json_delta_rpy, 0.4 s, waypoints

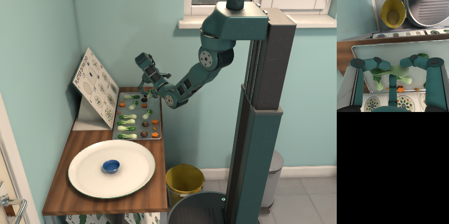R 331 -406 54, 0 0 -100, 55 84 0, 29, tips 0 -15 134, 22 13 136, -24 14 136. Base. Camera 300 1148 935, -3 -84 -54, -100 3 1

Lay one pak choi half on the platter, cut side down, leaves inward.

{"arm": {"position": {"x": 24.9, "y": 24.8, "z": 10.1}, "rotation": {"roll": -11.1, "pitch": -14.4, "yaw": -15.7}, "grip": 0.09, "thumb": {"thumb_x": 0.0, "thumb_y": -0.1, "thumb_z": 0.5}, "index": {"index_x": -4.0, "index_y": -2.4, "index_z": -1.9}, "middle": {"middle_x": 6.0, "middle_y": -3.0, "middle_z": -3.0}}}
